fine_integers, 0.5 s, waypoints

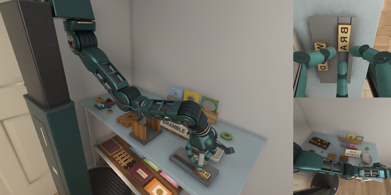R 142 -583 60, 0 0 -100, -80 60 -1, 25, tips 0 -22 153, 21 12 153, -15 8 152. Camera -330 -689 538, 72 55 -42, 62 -79 2
14231,-58308,5999,-13985,28122,-91,2548,0,-2183,15251,2124,1226,15288,-1452,838,15234

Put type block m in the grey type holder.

28438,-47057,13195,-19843,24091,767,2917,0,-2245,15255,2000,1112,15288,-1943,1175,15243
